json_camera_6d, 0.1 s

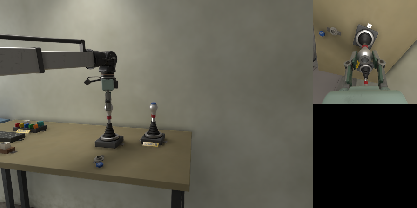R -231 14 929, -1 98 17, -21 -17 96, 39. Camera 368, 1 -98 -18
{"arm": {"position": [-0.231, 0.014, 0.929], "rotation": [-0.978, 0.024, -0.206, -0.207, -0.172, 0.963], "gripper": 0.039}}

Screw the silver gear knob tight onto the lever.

{"arm": {"position": [-0.230, 0.014, 0.928], "rotation": [-0.913, -0.083, 0.399, 0.407, -0.154, 0.900], "gripper": 0.030}}
